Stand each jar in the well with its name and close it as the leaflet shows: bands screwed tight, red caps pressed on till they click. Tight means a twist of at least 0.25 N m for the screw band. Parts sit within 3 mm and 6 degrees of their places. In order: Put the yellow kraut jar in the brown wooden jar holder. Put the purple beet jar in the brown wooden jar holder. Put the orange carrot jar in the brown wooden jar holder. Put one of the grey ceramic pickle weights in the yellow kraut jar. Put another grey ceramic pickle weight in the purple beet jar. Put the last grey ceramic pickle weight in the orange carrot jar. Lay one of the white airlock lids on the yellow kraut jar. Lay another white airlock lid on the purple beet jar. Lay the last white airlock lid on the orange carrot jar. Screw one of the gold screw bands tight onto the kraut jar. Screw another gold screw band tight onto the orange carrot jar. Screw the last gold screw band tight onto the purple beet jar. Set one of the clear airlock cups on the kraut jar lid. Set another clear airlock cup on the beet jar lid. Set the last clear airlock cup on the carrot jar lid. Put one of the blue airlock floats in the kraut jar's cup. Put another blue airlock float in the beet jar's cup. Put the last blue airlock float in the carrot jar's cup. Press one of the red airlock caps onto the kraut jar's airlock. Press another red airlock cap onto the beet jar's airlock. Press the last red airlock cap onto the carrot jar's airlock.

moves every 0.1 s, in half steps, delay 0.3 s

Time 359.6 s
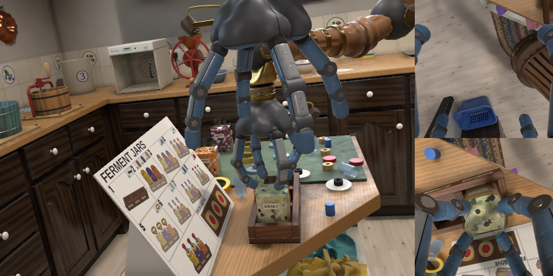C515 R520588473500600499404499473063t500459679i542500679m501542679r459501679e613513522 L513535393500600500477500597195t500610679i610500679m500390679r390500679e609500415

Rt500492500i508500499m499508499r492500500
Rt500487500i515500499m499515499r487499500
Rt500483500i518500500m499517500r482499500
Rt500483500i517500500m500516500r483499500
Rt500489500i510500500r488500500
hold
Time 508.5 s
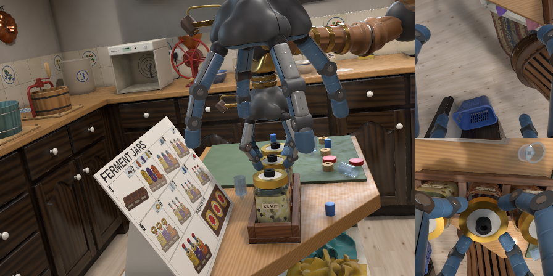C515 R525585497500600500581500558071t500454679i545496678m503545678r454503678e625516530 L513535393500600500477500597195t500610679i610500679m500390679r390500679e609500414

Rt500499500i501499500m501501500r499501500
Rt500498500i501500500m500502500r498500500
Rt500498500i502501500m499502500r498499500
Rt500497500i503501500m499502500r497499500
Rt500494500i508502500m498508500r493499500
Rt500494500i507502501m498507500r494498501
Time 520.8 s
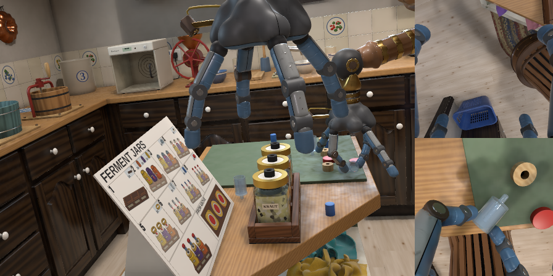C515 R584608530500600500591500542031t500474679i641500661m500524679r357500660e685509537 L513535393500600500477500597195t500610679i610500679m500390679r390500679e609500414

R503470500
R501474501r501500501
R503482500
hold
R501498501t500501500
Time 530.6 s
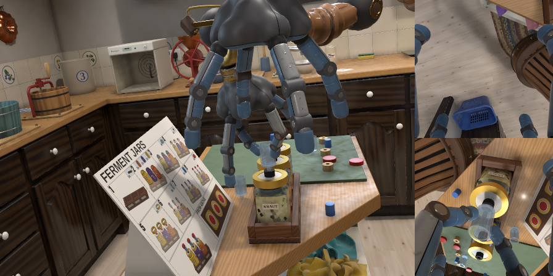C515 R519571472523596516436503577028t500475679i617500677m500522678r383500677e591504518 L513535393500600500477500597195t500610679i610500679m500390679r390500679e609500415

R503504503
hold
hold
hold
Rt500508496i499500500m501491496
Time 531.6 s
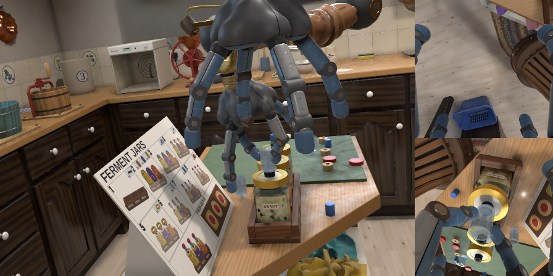C515 R519574472523595518436501577029t500475679i615500677m500523679r384500677e590503517 L513535393500600500477500597195t500610679i610500679m500390679r390500679e609500415

Rt500495500i505500497m500507500r495500497
Rt500490500i517500491m500512500r484500491
Rt500492499i517500490r480500488
Ri516500490r482500489
Ri512500491r488500491
Ri512500491r491500493
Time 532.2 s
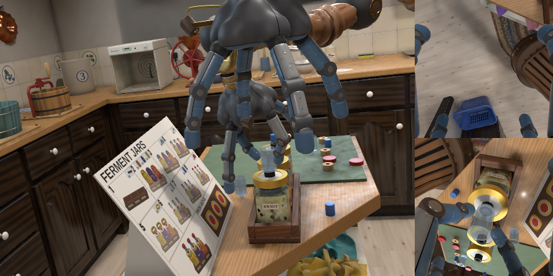C515 R519574472523595518436501577046t500466679i627500672m500531679r375500672e590503517 L513535393500600500477500597195t500610679i610500679m500390679r390500679e609500415

R501494501r493500494
R501478501i505500496r495500497
R501462501i502500498r497500498
R503466500r498500499
R503478500i501500499
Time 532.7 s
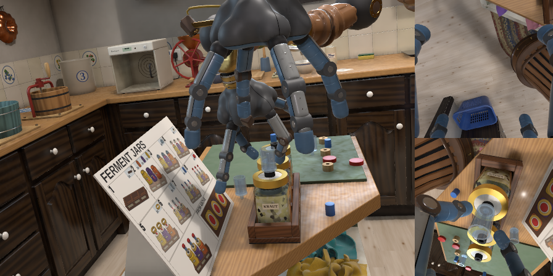C515 R519573472523595518436501577054t500463678i644500659m500536679r357500659e590503517 L513535393500600500477500597195t500610679i610500679m500390679r390500679e609500415

R501486501i503500497
R500484497500500500500e482492505
R494476489497500503500i503500497e465486522
R493476490i503500497e451478541
R502486504499500499500e447474554
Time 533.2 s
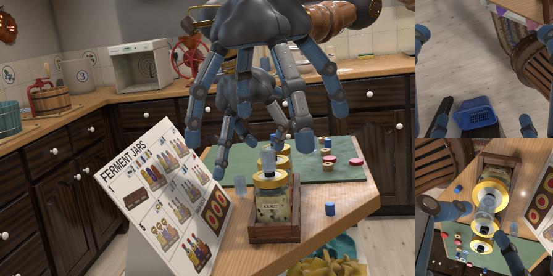C515 R519566472523596518436501577054t500463678i644500660m500536679r354500657e590503517 L513535393500600500477500597195t500610679i610500679m500390679r390500679e609500415

R510498515501500496500e457478550
R509502514e475488526
R506500505e488494508
hold
hold
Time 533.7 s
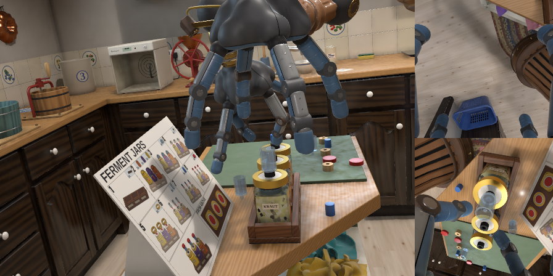C515 R518563472523596519435500576054t500463678i643500660m500536679r354500657e581499529 L513535393500600500477500597195t500610679i610500679m500390679r390500679e609500414

R506494500491500513500
R508490500478500526500
R510496504474500531500
R506504508478500529500
R503506506488500519500
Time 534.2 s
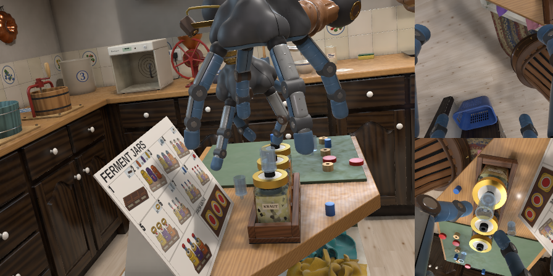C515 R519563472517598513435501576054t500463678i643500660m500536679r354500657e583501531 L512536393500600500477500597195t500610679i610500679m500390679r390500679e609500415

hold
hold
R500500497500500500500
hold
Rt500497502i502500498m500504501r502500501
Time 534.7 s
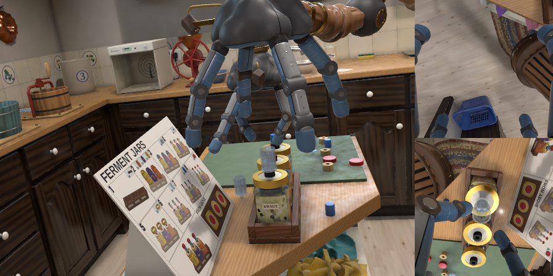C515 R519563472500600500435500576054t500463678i643500660m500536679r354500657e600510536 L513535393500600500477500597195t500610679i610500679m500390679r390500679e609500414

Rt500479506i494500505m500521505r510500508
Rt500457507i481500513m500547506r522500515
Rt500441501i476500515m500558501r530500518
Rt500448495i480500511m500555495r527500514
Rt500468493i491500503
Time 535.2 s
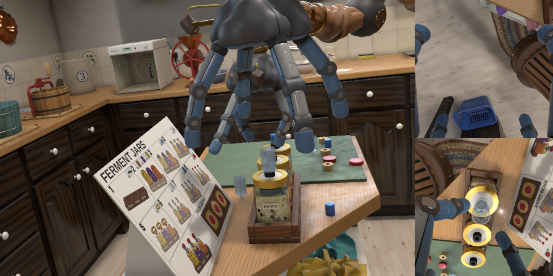C515 R519563472500600500435500576076t500452683i640500663m500547682r359500662e600510536 L513535393500600500477500597195t500610679i610500679m500390679r390500679e609500415

Rt500485496r508500503
Rt500495498i500500498
Ri497500499
Ri496500501
R506500508t500511500i491500501m500495500r506500500
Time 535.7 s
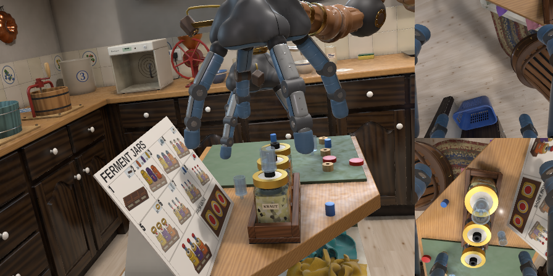C515 R519563472500600500435500576195t500390679i614500678m500609679r389500678e600510536 L513535393500600500477500597195t500610679i610500679m500390679r390500679e609500414

R511500521t500513500i488500500m500489500r512500500
R520502543i488500500m500489500r512500500
R532506568t500507500i489500500m500489500r511500500
R541510588t500505500i488500500m500489500r511500500
R546512600t500505500i488500500m500489500r512500500
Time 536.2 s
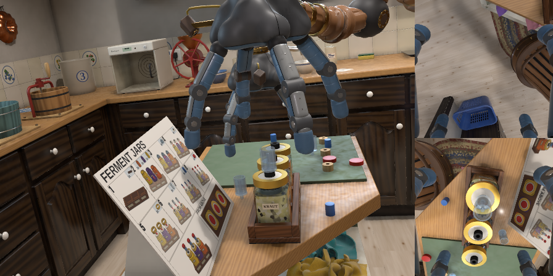C515 R520563475500600500435500576181t500401679i602500679m500602679r399500679e602510537 L513535393500600500477500597195t500610679i610500679m500390679r390500679e609500415

R548512604t500505500i489500500m500489500r511500500
R550514604503498500500t500507500i489500500m500489500r512500500
R549516606t500508500i488500500m500489500r512500500
R548518604504498498500t500508500i488500500m500489500r512500500
R548518604t500508500i488500500m500489500r512500500
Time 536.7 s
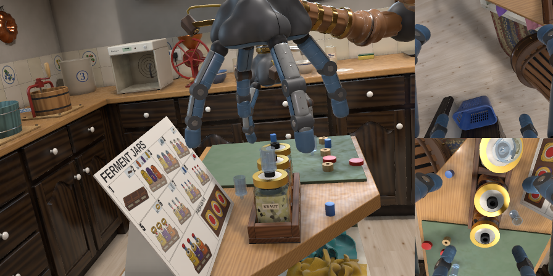C515 R531566501499600498435501576157t500409679i585500679m500586679r415500679e627517534 L513535393500600500477500597195t500610679i610500679m500390679r390500679e609500414

R549520606503498500500t500509500i488500500m500489500r512500500e548496466
R549522606t500509500i488500500m500488500r512500500e540494469
R549524606503498500500t500509500i488500500m500488500r512500500e528494479
R548526604t500509500i488500500m500488500r512500500e521496487
R548530604503498500500t500511500i488500500m500487500r512500500e514498491
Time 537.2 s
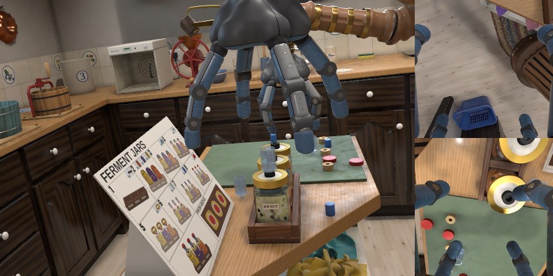C515 R544572530499600498433501574128t500422679i567500679m500570679r433500679e647517523 L513535393500600500477500597195t500610679i610500679m500390679r390500679e609500414

R546532603503496500500t500512500i488500500m500487500r512500500e507500496
R548536602t500512500i488500500m500487500r512500500
R548538602501498499500t500512500i488500500m500487500r512500500
R546538600501498499500t500513500i494500500m500493500r506500500
R542540593503496500500t500513500i494500500m500494500r506500500
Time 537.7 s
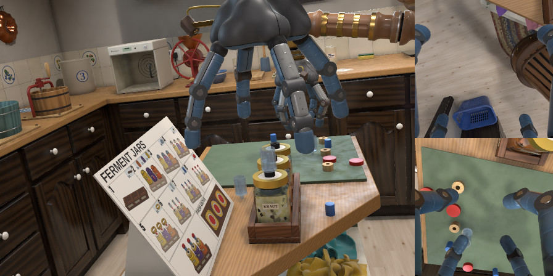C515 R557580558499600499431500573093t500438679i550500679m500551679r450500679e653516518 L513535393500600500477500597195t500610679i610500679m500390679r390500679e609500414

R541542585t500513500i496500500m500495500
R531538564t500502499i495500499m500495499r505500499
R518530536t500504498i491500497m500490497r509500497
R509518514t500503500i499500500m500499500r501500500
R504506504t500505500i497500499m500496499r503500499
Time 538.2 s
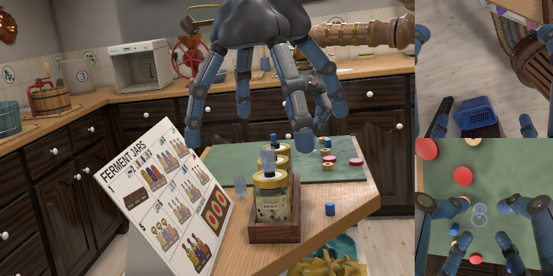C515 R568592584500600499429501571062t500458679i540500679m500540679r461500679e652516521 L513535393500600500477500597195t500610679i610500679m500390679r390500679e609500414

Rt500507499i494500498m500494498r506500498
Rt500501501i503500501m500503501r497500501
hold
Rt500498501
hold
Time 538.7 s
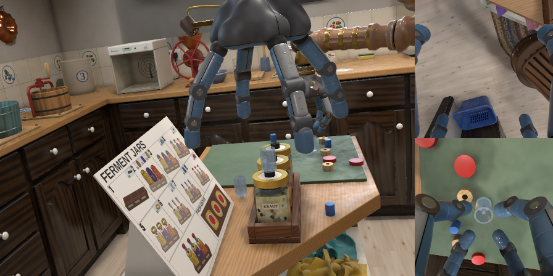C515 R570595588500600500429500571049t500463678i533500677m500532677r468500677e651516523 L513535393500600500477500597195t500610679i610500679m500390679r390500679e609500414

R501498499m500501500
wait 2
R503522497500498500500t500503500i497500500m500496500r503500500
R503542497t500505500i495500500m500494500r505500500
R503540497i495500500r505500500
R501528499t500505500i495500500m500494500r505500500
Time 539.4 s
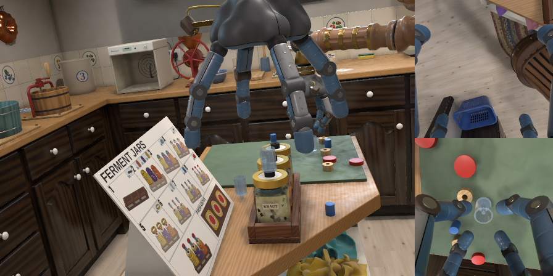C515 R570595587500600500429500571057t500462679i538500679m500538679r462500679e651516522 L513535393500600500477500597195t500610679i610500679m500390679r390500679e609500414

R501514499t500505500i495500500m500494500r505500500
Rt500505500i495500500m500494500r505500500
R504498498t500505500i495500500m500494500r506500500
Rt500505500i494500500m500494500r506500500
Rt500505500i494500500m500494500r506500500
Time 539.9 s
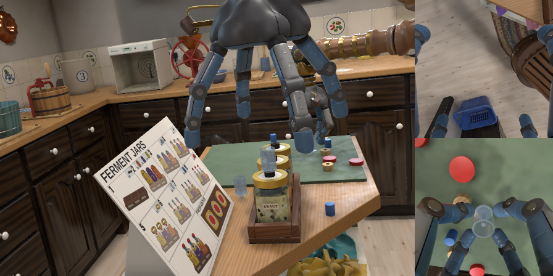C515 R570604587500600500429500570042t500469679i532500679m500531679r468500679e651517523 L513535393500600500477500597195t500610679i610500679m500390679r390500679e609500414

Rt500505500i494500500m500494500r506500500
Rt500500499i494500500m500499499r501500500
R501496499t500502499i497500498m500495497r504500498
R501484499t500506497i492500495m500489494r509500495
R497468494t500510496i488500493m500485493r514500493
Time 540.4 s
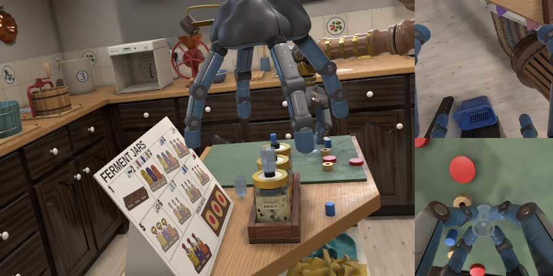C515 R570604587500600500429500570030t500475679i525500680m500524680r475500680e651517523 L513535393500600500477500597195t500610679i610500679m500390679r390500679e609500414

R483450474500498500500t500508497i491500495m500488495r511500495
R466436449500494500500
R454430430500494500500t500508496i490500495m499488494r512500494e494498495
R449430414500494500500t500509495i488500494m499486493r513500493
R450434407500492500500t500510495i487500494m499485493r515500493
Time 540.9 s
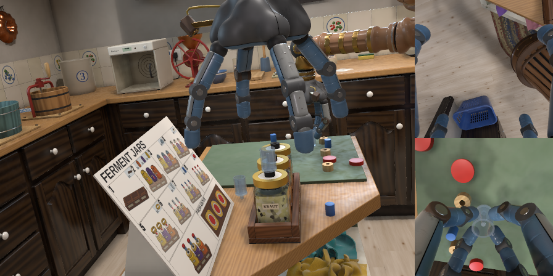C515 R568598584500600500428500570028t500476679i523500679m500523679r476500679e652516522 L513535394500600500477500597195t500610679i610500679m500390679r390500679e609500414

R450438401499490499500
R451440400499492499500r514500493
R453442401497492500500
R454448397497490500500
R452452393499490501500
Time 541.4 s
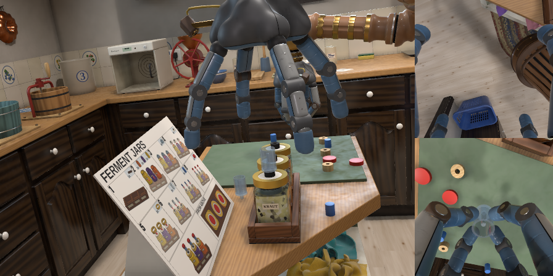C515 R554579561500600501423500564027t500476679i523500679m500523679r476500679e651516522 L513535393500600500477500597195t500610679i610500679m500390679r390500679e609500414

R452460390499492501500
R452468390497492500500
R451478389499490499500
R451488389497490500500
R452500393497490500500
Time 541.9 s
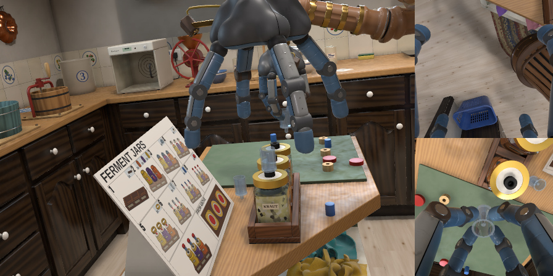C515 R540565532499600501419499558027t500476679i523500679m500523680r476500679e643517527 L513535393500600500477500597195t500610679i610500679m500390679r390500679e609500414

R458508404497492500500
R471514432497494503500
R485518464497496503500
R495512485
hold
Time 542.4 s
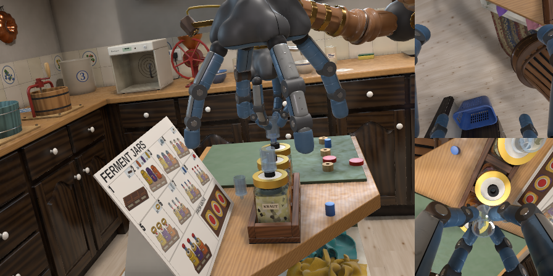C515 R527564502501600501414500551027t500476679i523500679m500523680r476500679e623516535 L513535393500600500477500597195t500610679i610500679m500390679r390500679e609500414

hold
hold
hold
hold
R503504500497500497500
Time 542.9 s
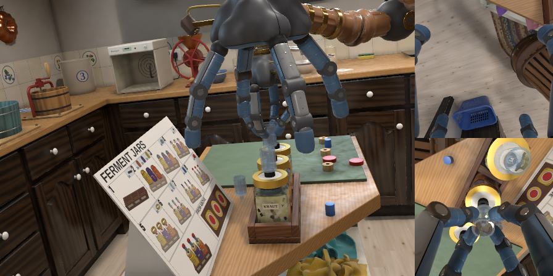C515 R525566497500600500413500549027t500476679i523500679m500523680r476500679e620515536 L513535393500600500477500597195t500610679i610500679m500390679r390500679e609500414

R503510500
R503518500499500499500
R503522500499500499500
R503520500
R503514500
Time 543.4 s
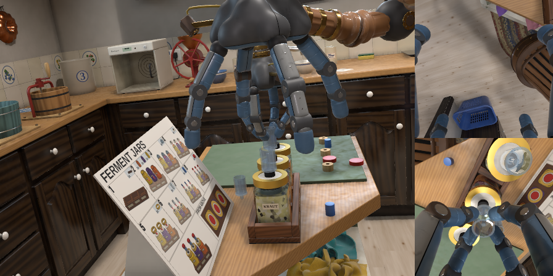C515 R525568497501600499413502549027t500476679i523500679m500523680r476500679e620515536 L513535393500600500477500597195t500610679i610500679m500390679r390500679e609500414

R503508500
hold
hold
hold
hold
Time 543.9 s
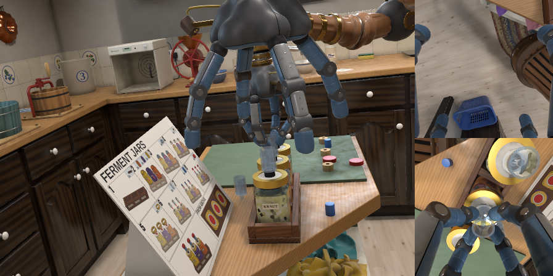C515 R525573497502600498413502549027t500476679i523500679m500523680r476500679e621515536 L513535393500600500477500597195t500610679i610500679m500390679r390500679e609500414

Rt500505498i494500497m500492496r507500497
Rt500500499i499500500m500499500r501500500
Rt500499500i501500500m500501500r499500500
Rt500498500i502500500m500502500r498500500
Rt500498500m500502500
Rt500497500i503500500m500503500r497500500
Rt500492500i508500500m500510500r492500500
Rt500489500i512500500m500513499r488500500
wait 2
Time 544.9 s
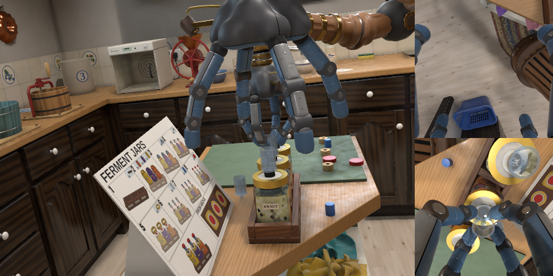C515 R525573497502600498413502549034t500472679i526500679m500526680r473500679e621515536 L513535393500600500477500597195t500610679i610500679m500390679r390500679e609500414

hold
hold
R503490500
R503476500
R499460504
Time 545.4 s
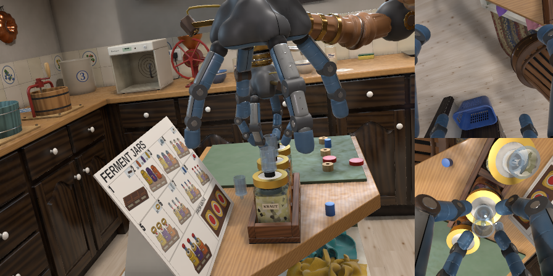C515 R525573497502600498413502549057t500462679i538500679m500538679r462500679e621515536 L513535393500600500477500597195t500610679i610500679m500390679r390500679e609500414

R493448513e471494517
R479454535501504499500
R459476568503512500500
R443508581501516501500
R442548577500518500500
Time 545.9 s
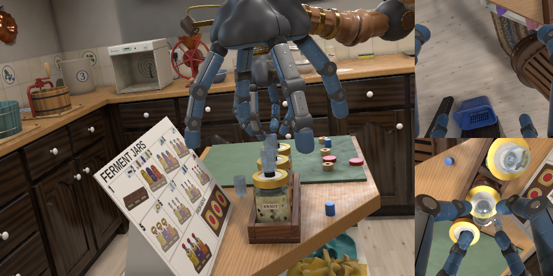C515 R524565498501600498413502549057t500462679i538500679m500539679r462500679e619515537 L513535393500600500477500597195t500610679i610500679m500390679r390500679e609500414

R447578563501518501500
R459596547500518503500
R471602534502516504500
R482602525502514504500
R492584517502510504500
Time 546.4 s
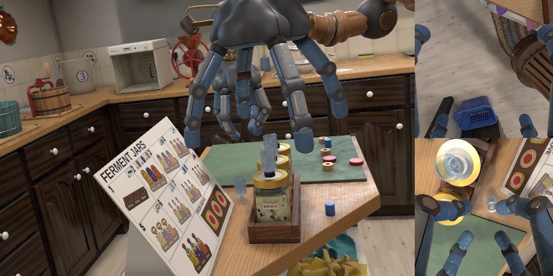C515 R509572517502600499421502561058t500462679i538500679m500539679r462500679e609512543 L513535393500600500477500597195t500610679i610500679m500390679r390500679e609500414

R499556507
R501530501500502503500
R503510500
hold
hold
